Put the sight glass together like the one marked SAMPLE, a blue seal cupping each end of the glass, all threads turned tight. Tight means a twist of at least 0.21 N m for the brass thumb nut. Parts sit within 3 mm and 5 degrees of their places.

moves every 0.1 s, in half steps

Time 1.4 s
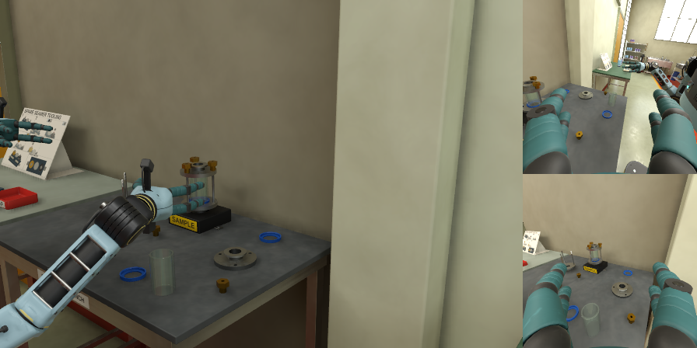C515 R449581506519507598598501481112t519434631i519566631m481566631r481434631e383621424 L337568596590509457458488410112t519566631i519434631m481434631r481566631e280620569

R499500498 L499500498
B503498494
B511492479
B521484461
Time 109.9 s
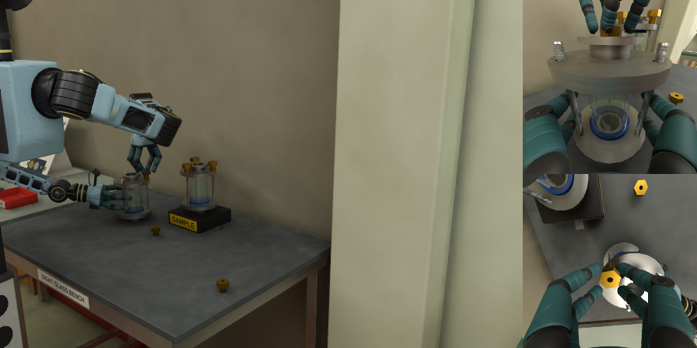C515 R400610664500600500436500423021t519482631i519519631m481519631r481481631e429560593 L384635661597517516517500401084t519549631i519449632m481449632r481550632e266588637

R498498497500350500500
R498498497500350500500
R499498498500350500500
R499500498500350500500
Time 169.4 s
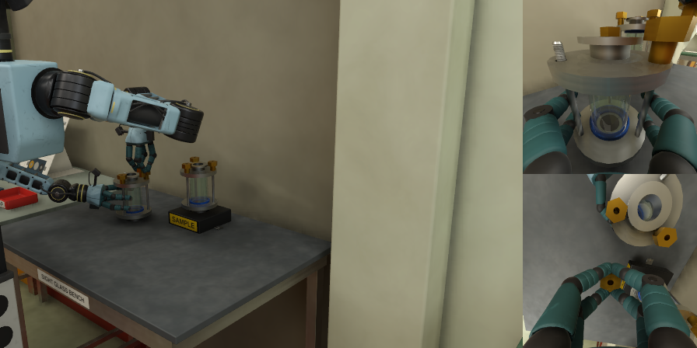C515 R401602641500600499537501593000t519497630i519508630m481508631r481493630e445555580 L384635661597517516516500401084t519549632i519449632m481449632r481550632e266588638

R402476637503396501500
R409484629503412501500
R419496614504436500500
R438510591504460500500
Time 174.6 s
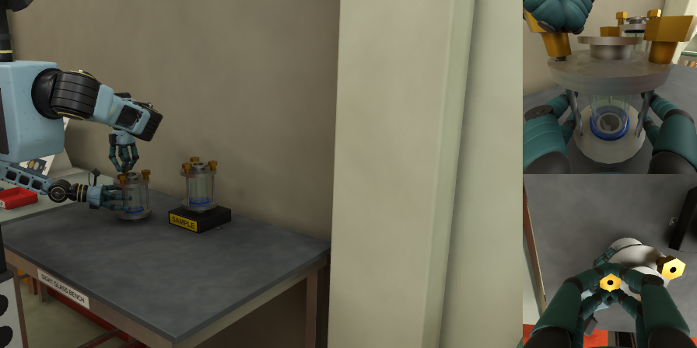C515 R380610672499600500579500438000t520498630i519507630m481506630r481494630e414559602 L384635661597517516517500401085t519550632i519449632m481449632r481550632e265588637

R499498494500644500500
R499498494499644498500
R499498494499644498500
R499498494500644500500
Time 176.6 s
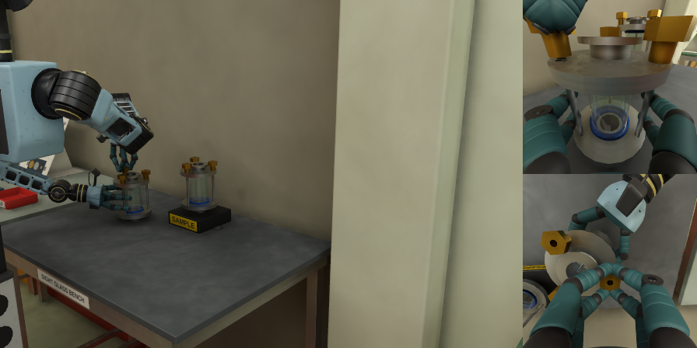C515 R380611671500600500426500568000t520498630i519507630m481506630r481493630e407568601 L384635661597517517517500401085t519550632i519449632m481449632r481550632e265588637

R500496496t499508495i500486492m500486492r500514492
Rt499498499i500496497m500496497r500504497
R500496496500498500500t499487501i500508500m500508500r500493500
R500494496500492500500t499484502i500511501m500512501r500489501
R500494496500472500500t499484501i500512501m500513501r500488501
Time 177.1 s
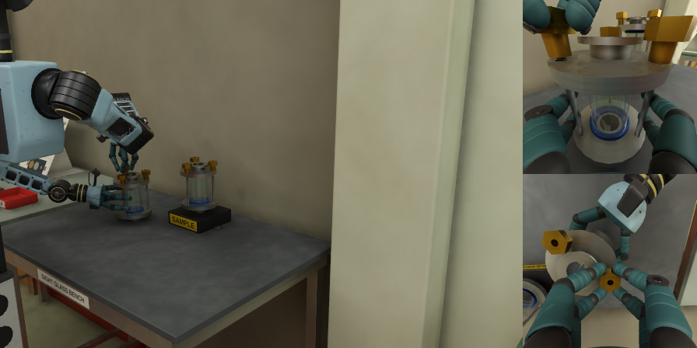C515 R380610671500600500425500566013t519485631i519514630m481514631r481486630e407568601 L384635661597517517517500401085t519550632i519449632m481449632r481550632e265588637

R500496496500446500500t499492500i500509501m500511501r500491501
R501498497500410500500t500498500i500503500m500505500r500496500
R501498497500380500500t500501500m500501500r500499500
R501498497500362500500i500499500m500498500r500501500
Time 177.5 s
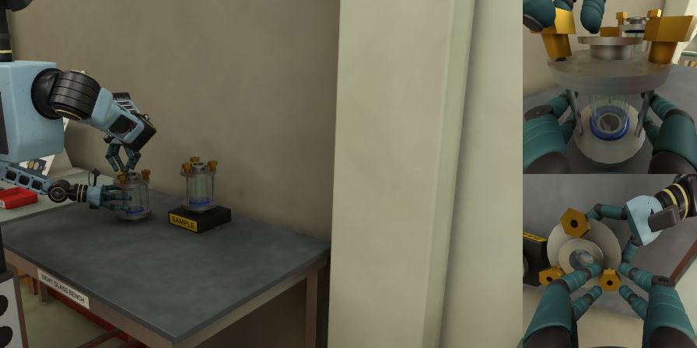C515 R380610671500600500403500522023t519481631i519519631m481521631r481481631e409566601 L384635661597517517517500401085t519550632i519449632m481449632r481550632e266588637

R501498497500354500500
R499500498500352500500
R501498497500350500500
R501498497498350501500
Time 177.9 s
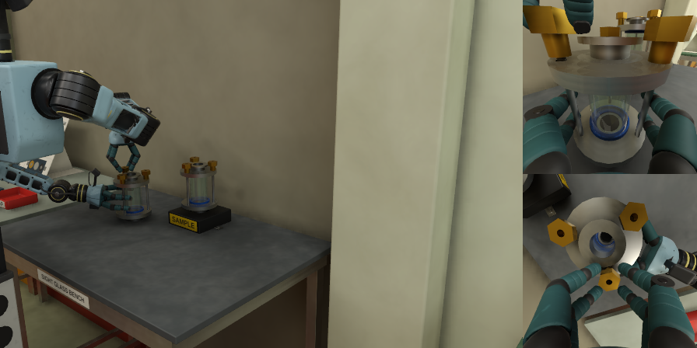C515 R380610671501600500417501444022t519481631i519519631m481519631r481481631e412562602 L384635661597517517517500401085t519550632i519449632m481449632r481550632e266588637

R501498497498350501500
R501498497500350500500
R501500497501350502500
R501498497501350502500e507486503
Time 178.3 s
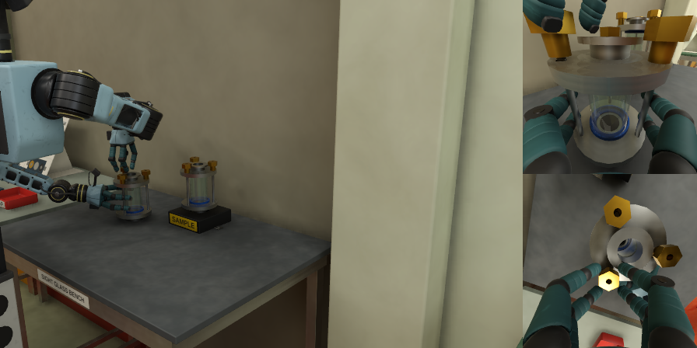C515 R380610671500600500486500401022t519481631i519519631m481519631r481481631e414558603 L384635661597517517517500401085t519550632i519449632m481449632r481550632e265588637

R501498497500350500500
R501498497500350500500
R500498496500350500500
R500500496500350500500
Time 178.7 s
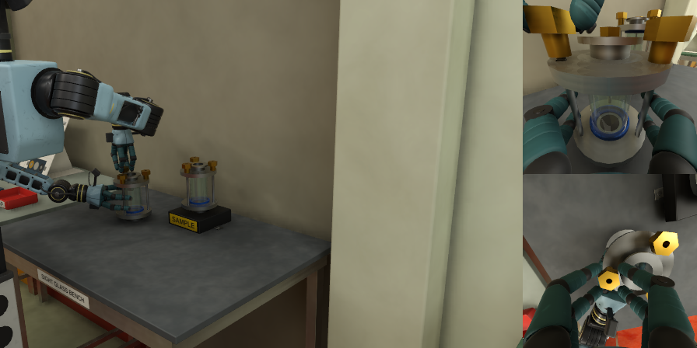C515 R380610671500600500564500423022t519481631i519519631m481519631r481481631e415556603 L384635661597517517517500401085t519550632i519449632m481449632r481550632e266588637

R501498497500350500500
R501498497500350500500
R501498497501350502500
R501498497501350502500e504494500
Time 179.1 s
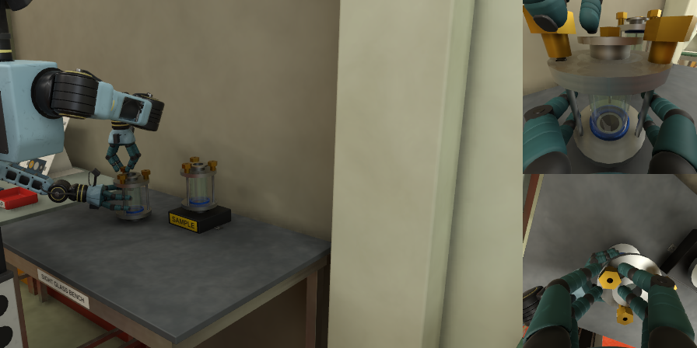C515 R380610671500600500600500495022t519481631i519519631m481519631r481481631e416553604 L384635661597517517517500401085t519550632i519449632m481449632r481550632e266588637

R501498497501350502500
R499498498500350500500
R499500498500350500500
R501500497500350500500
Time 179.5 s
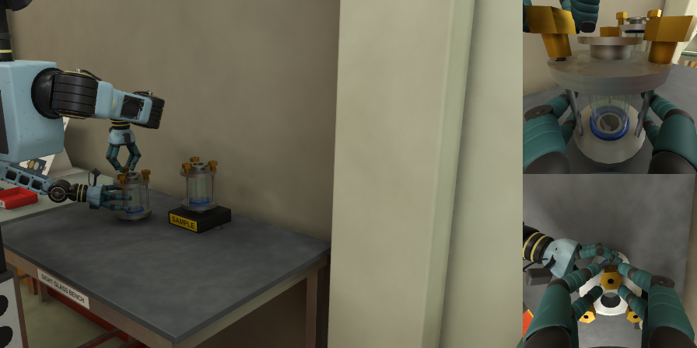C515 R380610671500600500571500571022t519481631i519519631m481519631r481481631e417552604 L384635661597517517517500401085t519550632i519449632m481449632r481550632e266588637

R501500497500358500500
R501498497500396500500
R501498497500440500500
hold
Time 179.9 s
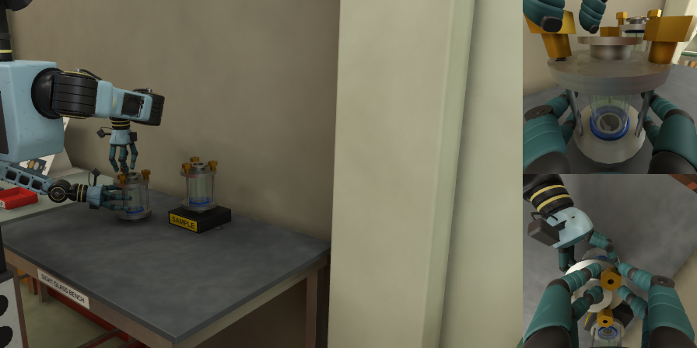C515 R380610671500600500523500597022t519481631i519519631m481519631r481481631e417550604 L384635661597517517517500401085t519550632i519449632m481449632r481550632e266588637

hold
hold
hold
Rt500504500i500496500m500495500r500504500
R499500498
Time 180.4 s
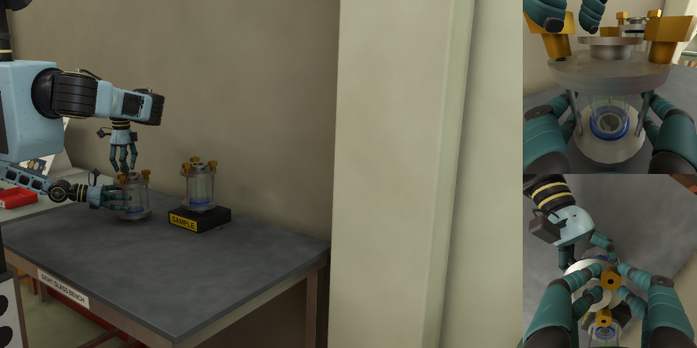C515 R380610671500600500522500598018t519483631i519517631m481517631r481483631e417550604 L384635661597517517517500401085t519550632i519449632m481449632r481550632e266588637

R499500498500502500500t500504500i500496500m500495500r500504500
R499500498500508500500t500504500i500496500m500495500r500504500
R499500498500528500500t500504500i500496500m500495500r500504500
R499500498500554500500t500504500i500496500r500504500
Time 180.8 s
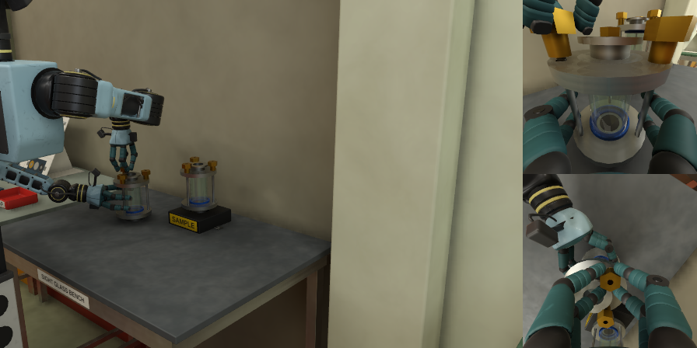C515 R380610672500600500529500596009t519488631i519513631m481512631r481488631e417550604 L384635661597517517517500401085t519550632i519449632m481449632r481550632e266588637

R501498497500590500500t500502499i500497499m500496498r500503499
R501498497500620500500t500505498i500491497m500490496r500508497
R500498496500638500500t500509496i500486493m500484492r500514493e496516498
R498498497502646499500t500511495i500483492m500482491r500517492
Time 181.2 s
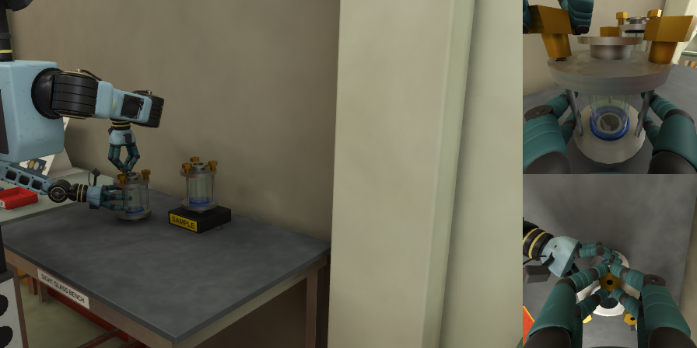C515 R380610672500600499581501559000t519492629i519507629m481508630r481493629e416551604 L384635661597517517517500401085t519550632i519449632m481449632r481550632e266588637

R498498497502648499500i500487493r500513494
R498496497502650499500i500487494m500483492
R498496497500650500500
R498496497500650500500
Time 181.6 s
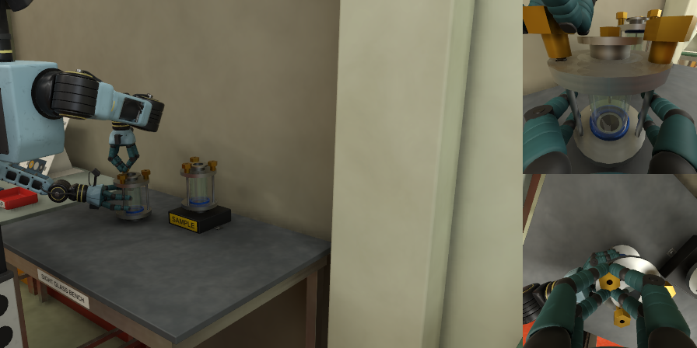C515 R380611672500600500598500481000t519492629i519506629m481506630r481494629e416554604 L384635661597517517517500401085t519550632i519449632m481449632r481550632e265588637

R498496497500650500500t499509496m500485492
R499496498500650500500e489518497
R499496498500650500500
R499496498502650499500
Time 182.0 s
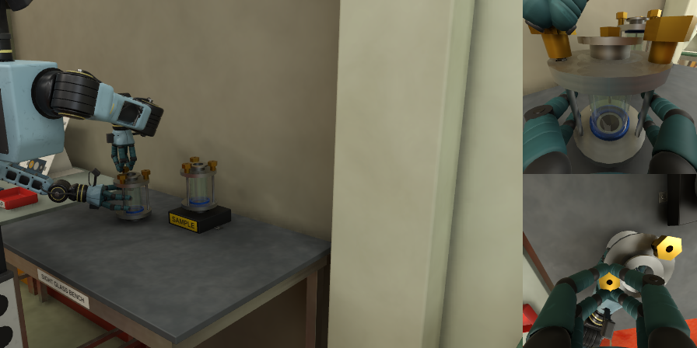C515 R380611672500600500552500415000t519492629i519506629m481506630r481494629e415556603 L384635661597517516517500401085t519550632i519449632m481449632r481550632e265588637

R499496498502650499500
R499496498500650500500
R499496498500652500500
R499496498500652500500
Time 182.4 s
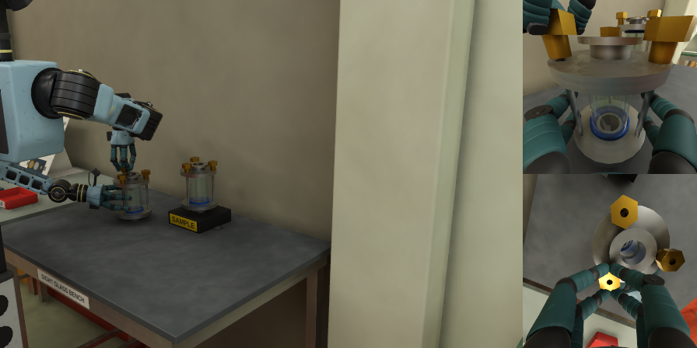C515 R380611672500600500472500404000t519492629i519506629m481506630r481494629e414559603 L384635661597517516517500401084t519550632i519449632m481449632r481550632e266588637

R500496496500650500500
R500496496500650500500e485520498
R500496496500650500500
R500496496500650500500
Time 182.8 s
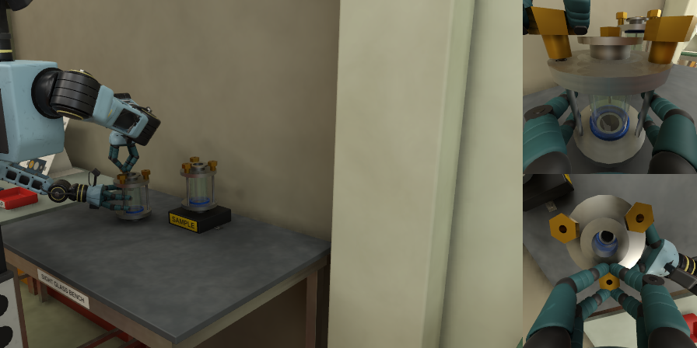C515 R380611672500600500410500456000t519492629i519506629m481506630r481494629e412562602 L384635661597517516516500401084t519550632i519449632m481449632r481550632e266588637

R500496496500650500500
R500496496500650500500
R500496496500650500500
R500496496500644500500
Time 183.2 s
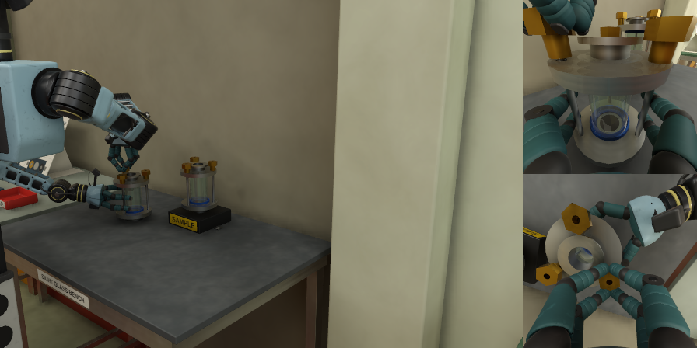C515 R380611672500600500407500537000t519492629i519506629m481506630r481494629e410565601 L384635661597517516517500401084t519550632i519449632m481449632r481550632e266588637

R500496496500604500500
R500496496500560500500
hold
hold
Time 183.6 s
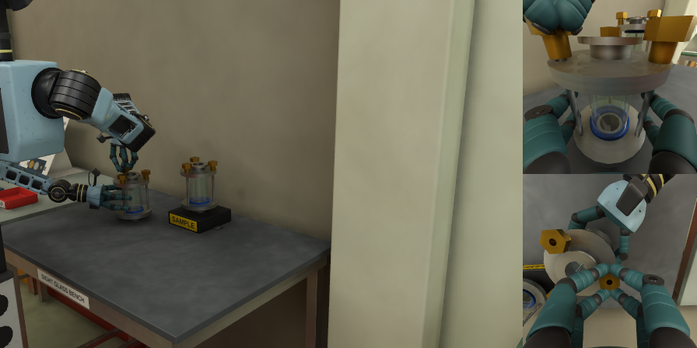C515 R380611672500600500426500568000t519492629i519506629m481506630r481494629e408566601 L384635661597517516517500401085t519550632i519449632m481449632r481550632e266588637

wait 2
R500494496t500505498i500493497m500492496r500506497
R500494496500498500500t500501500i500501500m500501500r500501500
R500494496500496500500t500498500i500502500m500502500r500498500
R500494496500490500500t500496500i500504500m500504500r500496500
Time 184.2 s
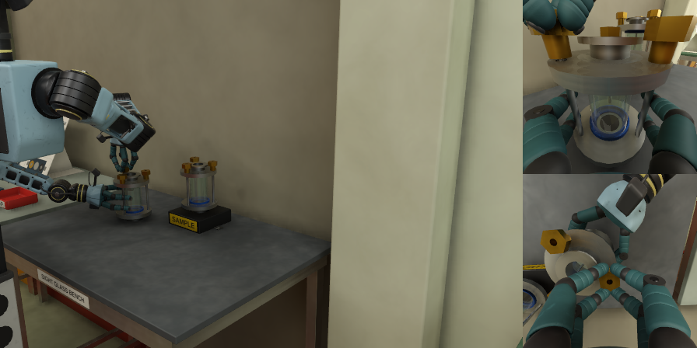C515 R380610672500600500426500567002t519491630i519508630m481509630r481493629e408566601 L384635661597517516517500401085t519550632i519449632m481449632r481550632e266588637

R500494496500472500500t500492500i500508500m500509500r500491500e498500501
R500496496500446500500t499490501i500510501m500511500r500489501
R500498496500410500500t499494501i500509501r500489501
R501500497500382500500i500505501m500504501r500494502
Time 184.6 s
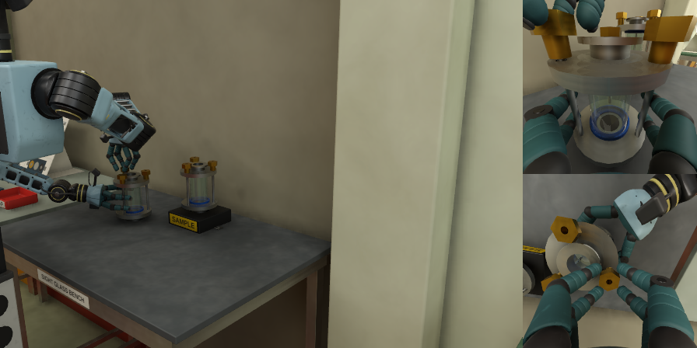C515 R380610672500600500408500540020t518482630i519518630m481519630r481482630e409566601 L384635661597517516516500401084t519550632i519449632m481449632r481550632e266588637

R501498497500362500500i500502501r500498501
R501498497500354500500r500501501
R501498497500350500500r500501500
R501498497500350500500
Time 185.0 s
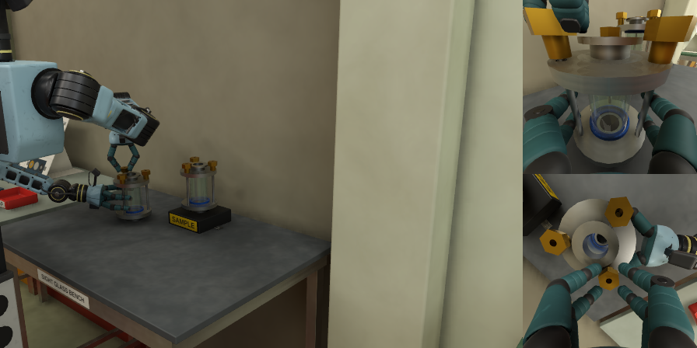C515 R380610672500600500408500461021t518482631i519519631m481519631r481481631e411562602 L384635661597517516516500401084t519550632i519449632m481449632r481550632e266588637

R501498497500350500500
R501498497500350500500
R500498496500350500500e507486503
R502498496500350500500
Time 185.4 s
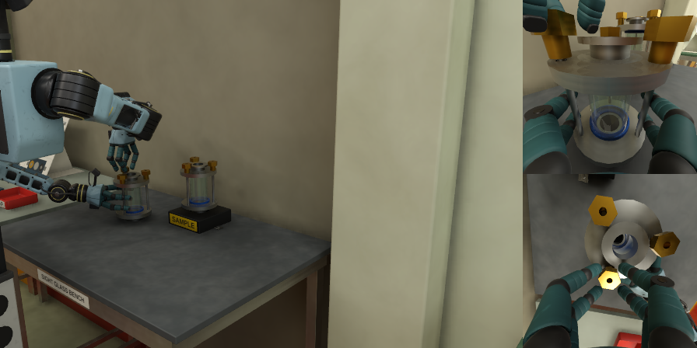C515 R380610672500600500466500406021t518482631i519519631m481519631r481481631e413559603 L384635661597517516516500401084t519550632i519449632m481449632r481550632e266588637

R500498496501350502500
R501500497500350500500
R501498497500350500500
R501498497500350500500
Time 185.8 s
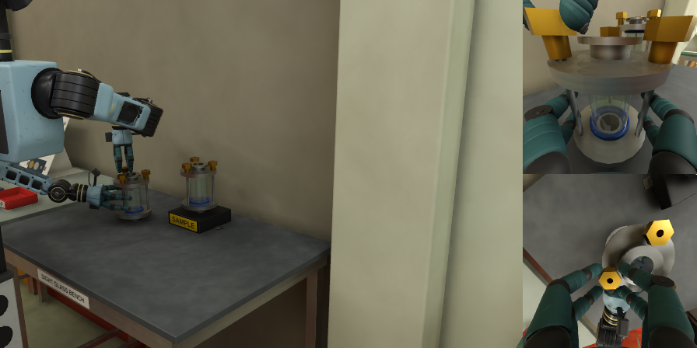C515 R380610672500600500547500412021t518482631i519519631m481519631r481481631e415556603 L384635661597517516516500401084t519550632i519449632m481449632r481550632e266588637

R501498497500350500500
R500498496500350500500
R500498496500350500500e503492501
R501498497500350500500
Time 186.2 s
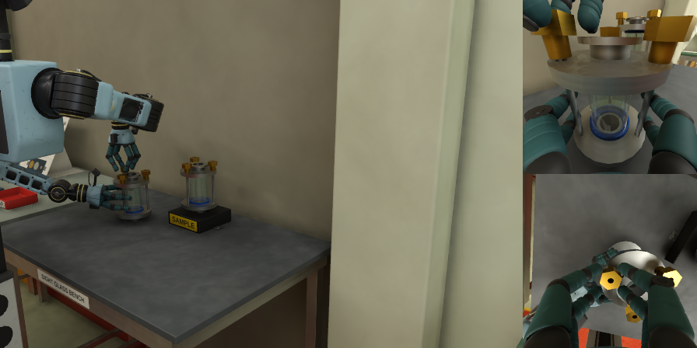C515 R380610672501600500597500475021t518482631i519519631m481519631r481481631e416554604 L384635661597517516516500401084t519550632i519449632m481449632r481550632e266588637

R502500496500350500500
R502500496500350500500
R501498497499350503500
R501498497498350501500
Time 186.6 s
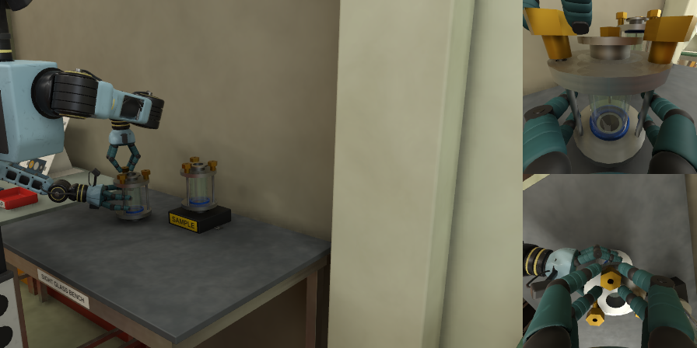C515 R380610672500600500583500555021t518482631i519519631m481519631r481481631e416552604 L384635661597517516516500401084t519550632i519449632m481449632r481550632e266588637

R501498497500350500500
R501498497500358500500
R501498497500396500500
hold
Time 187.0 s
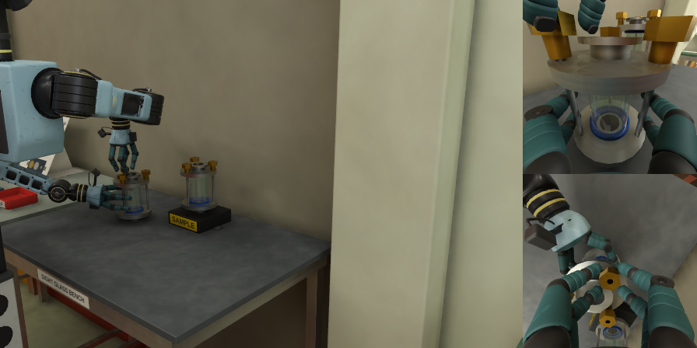C515 R380610672500600500527500596021t518482631i519519631m481519631r481481631e417550604 L384635661597517516516500401084t519550632i519449632m481449632r481550632e266588637

R500498496500476500500
hold
hold
hold
R501500497t500504500i500495500m500495500r500505500
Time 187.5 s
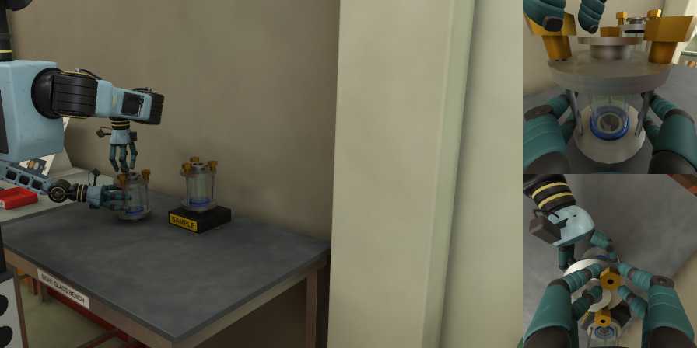C515 R380610672500600500521500598021t518482631i519519631m481519631r481481631e417550604 L384635661597517516516500401084t519550632i519449632m481449632r481550632e266588637

hold
R501500497500504500500t500504500i500495500m500495500r500505500
R501500497500508500500t500504500i500495500m500495500r500505500
R501500497500528500500t500504500i500495500m500495500r500505500
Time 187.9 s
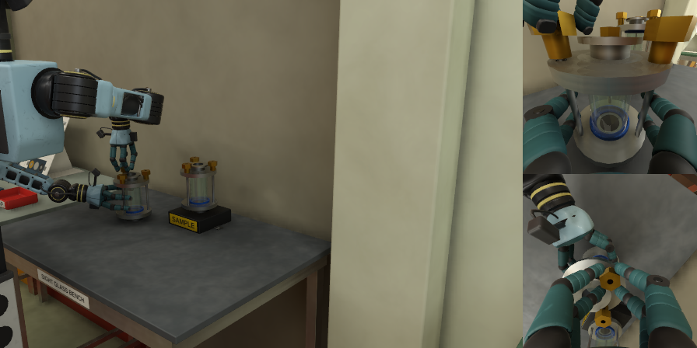C515 R380610672500600500523500597011t518486631i519514631m481514631r481487631e417550604 L384635661597517516516500401084t519550632i519449632m481449632r481550632e266588637

R501500497501554502500t500504500
R501498497501590502500t500503499i500494498m500494498r500505498
R501498497500618500500t500506497i500489495m500488495r500511495e495516496
R501498497500638500500t500510495i500483492m500482491r500517492
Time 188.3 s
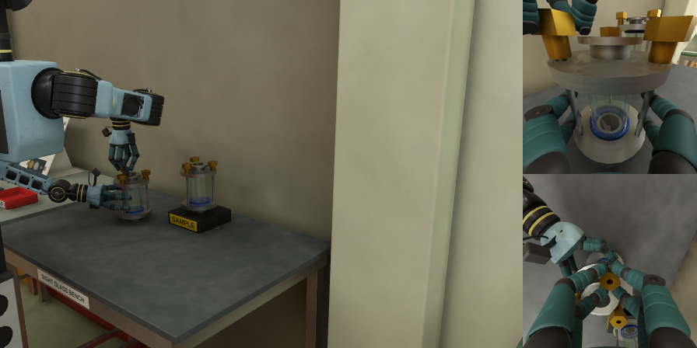C515 R380610672500600500559500580003t518490630i519508630m481510631r481491630e417551604 L384635661597517516516500401085t519550632i519449632m481449632r481550632e266588637

R500498496500646500500t500511495i500484492m500482491r500516492
R500498496502650499500
R498496497500650500500
R498496497500650500500
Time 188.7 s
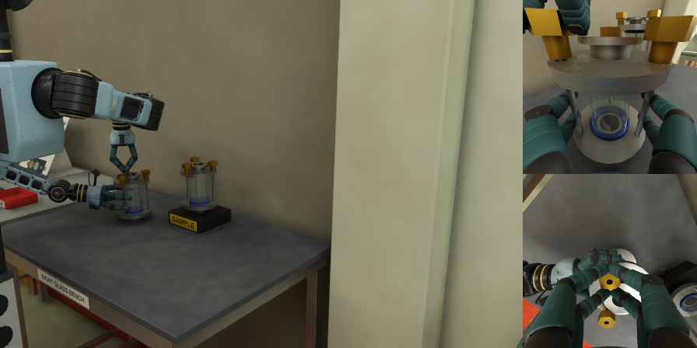C515 R380611672500600500599500512000t519492629i519505629m481508630r481494629e416553604 L384635661597517516517500401085t519550632i519449632m481449632r481550632e265588637

R498496497500650500500
R499496498500650500500
R499496498500650500500
R499496498500650500500e489518497
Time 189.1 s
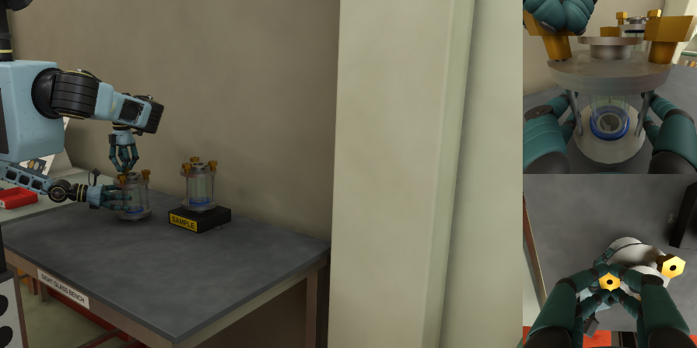C515 R380611672500600500576500435000t519492629i519506629m481508630r481494629e415555603 L384635661597517516517500401084t519550632i519449632m481449632r481550632e266588637

R501496497500650500500
R501496497499650498500
R501496497499650498500
R499496498499652498500
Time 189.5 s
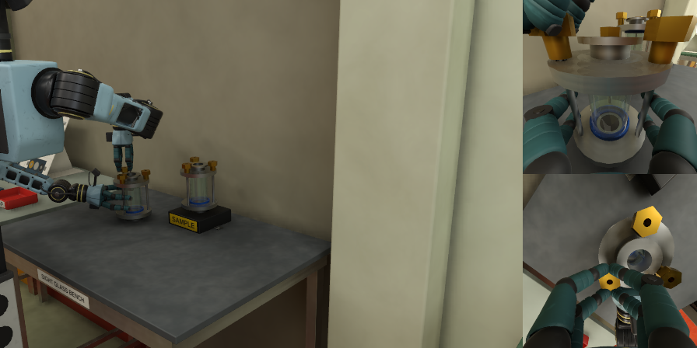C515 R380611672500600500503500400000t519492629i519505629m481508630r481494629e414558603 L384635661597517516516500401084t519550632i519449632m481449632r481550632e266587637

R501496497502652499500
R500496496502650499500
R501496497500650500500i500488494m500483491r500513494e486520497
R501496497500650500500
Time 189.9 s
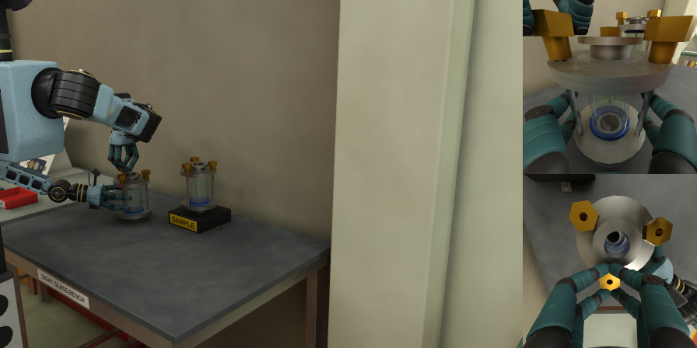C515 R380611672500600500428500431000t519492629i519505629m481508630r481494629e413560602 L384635661597517516516500401084t519550632i519449632m481449632r481550632e266587638

R501496497500650500500
R501496497500650500500
R500496496500650500500i500489495m500484492r500512495
R501496497500650500500
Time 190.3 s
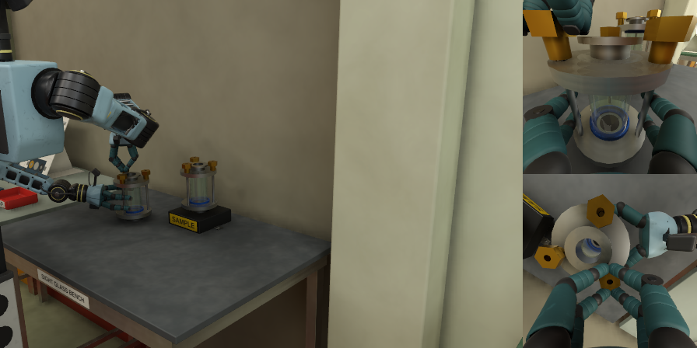C515 R380611672500600500400500506000t519492629i519506629m481508630r481494629e411564602 L384635661597517516516500401084t519550632i519449632m481449632r481550632e266588638

R500496496500644500500t500508497r500511495
R501496497500604500500i500490495m500485493
R500496496500560500500t499507497m501486493r501510495
Rt499505498i501492497m501488494r501508496
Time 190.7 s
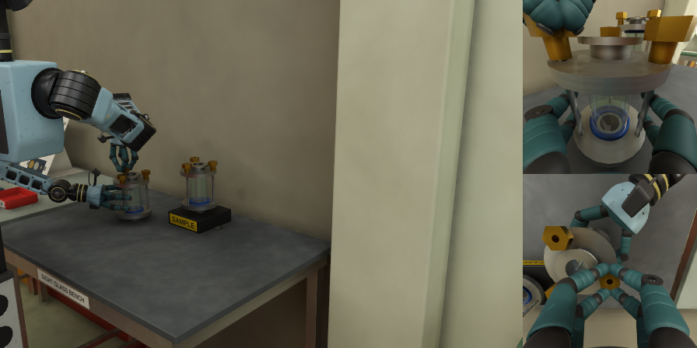C515 R380611672500600500424500565000t519493629i519506630m481507630r481494630e409566601 L384635661597517516516500401084t519550632i519449632m481449632r481550632e266588638

Rt499502499i501498499m501494497r501502499
Rt499501499i501499499m501495497r501501499
Rt499501500i501499500m501495498
Rt500501500i500499500m500497499r500501500
R501496497t500501500i500499500m500499500r500501500
R501496497500498500500t500498500i500502500m500502500r500498500
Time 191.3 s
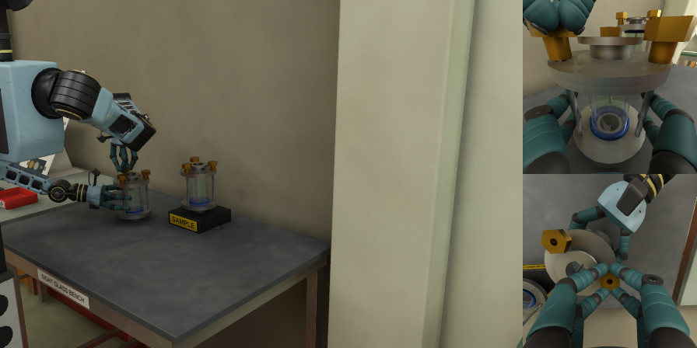C515 R380610672500600500426500567000t519491630i519507630m481509631r481493630e409566601 L384635661597517516516500401084t519550632i519449632m481449632r481550632e266588638

R501496497500496500500t500496500i500504500m500504500r500496500
R500496496500482500500t500491500i500510500m500509500r500490500
R500496496500460500500t500490500i500512500m500510500r500489500e500498500
R500498496500428500500t500494500i500510500m500507500r500489500
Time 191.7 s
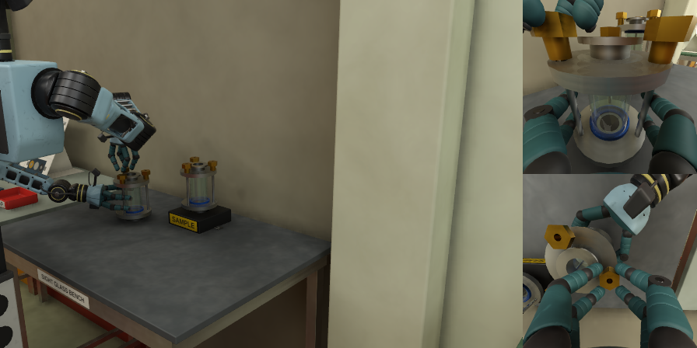C515 R380610672500600500418500557019t519482630i519517630m481517631r481484630e409565601 L384635661597517516516500401084t519550632i519449632m481449632r481550632e266588638

R501498497500396500500i500504500m500503500r500495500
R501498497500372500500t500501501i500501501r500499501
R501498497501358502500
R501498497500352500500
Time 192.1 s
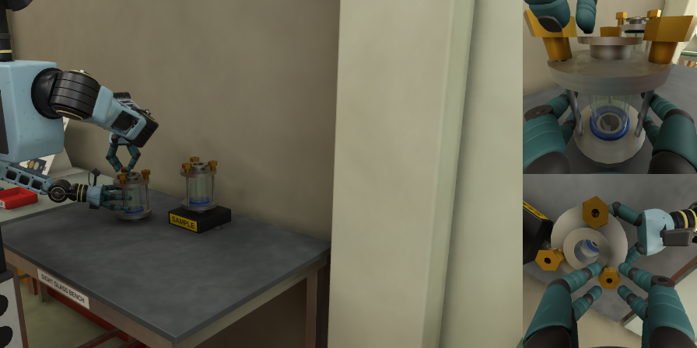C515 R380610672500600500400500492022t519482631i519519631m481519631r481481631e410563602 L384635661597517516516500401084t519550632i519449632m481449632r481550632e266588638

R502498496500350500500r500501500
R502498496500350500500
R500498496500350500500
R500498496501350502500e507488503
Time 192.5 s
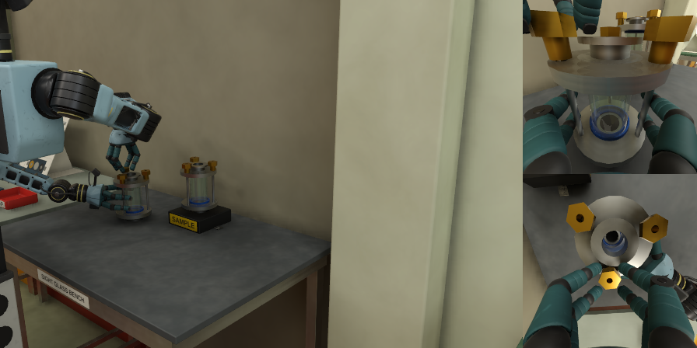C515 R380610672500600500439500421021t519482631i519519631m481519631r481481631e413560603 L384635661597517516516500401084t519550632i519449632m481449632r481550632e266588638

R501498497501350502500
R501498497501350502500
R501498497500350500500
R500498496500350500500
